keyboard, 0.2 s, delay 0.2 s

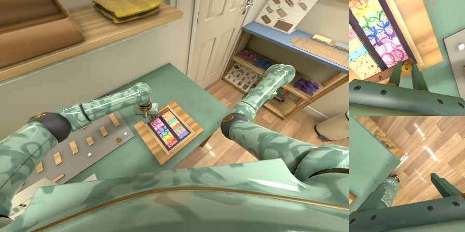R 412 519 376, 0 100 0, 99 0 11, 110. L -136 562 320, 0 100 0, -100 0 3, 24. Base. Camera 637, 0 86 52, 100 0 0

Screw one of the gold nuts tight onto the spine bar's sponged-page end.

L> e24 x24
